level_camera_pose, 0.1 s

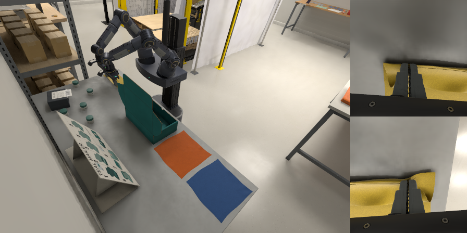R -472 860 1326, 13 99 11, -67 0 74, 2. L -374 859 1207, 12 99 12, -67 0 74, 2. Base. Camera 885, 7 69 72, 99 -10 0
R382715581513599511433500574002 L406715552512599512433500574002 B500500500

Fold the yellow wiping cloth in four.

R383712583506600506433500574000 L408712553506600506433500574004
